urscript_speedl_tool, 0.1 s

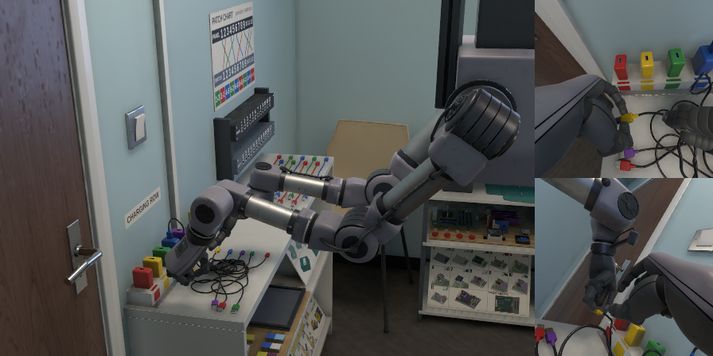R -161 655 1400, -48 59 -65, -41 -80 -43, 7, tips 21 28 125, 22 66 125, 5 34 76, -11 32 67, -26 33 61. L -191 722 1334, 22 91 35, 95 -28 15, 4, tips 15 -33 108, 22 -58 110, 5 -45 63, -12 -43 56, -28 -40 51. Base. Camera 785, -1 34 94, 100 3 0

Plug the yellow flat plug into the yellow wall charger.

speedl(in_tool([0.002, 0.001, 0.027, 0.00, 0.00, 0.00]), a=5) # right
rq_move(237) # right
set_thumb([0.000, 0.000, 0.000]) # right
set_index([0.000, 0.000, 0.000]) # right
set_middle([0.000, 0.000, 0.000]) # right
set_ring([0.000, 0.000, 0.000]) # right
set_little([0.000, 0.000, 0.000]) # right
speedl(in_tool([0.033, 0.034, -0.021, -0.18, 0.14, -0.07]), a=5) # left
rq_move(255) # left
set_thumb([0.000, 0.000, 0.000]) # left
set_index([0.000, 0.000, 0.000]) # left
set_middle([0.000, 0.000, 0.000]) # left
set_ring([0.000, 0.000, 0.000]) # left
set_little([0.000, 0.000, 0.000]) # left
set_base([0.000, 0.000, 0.00])
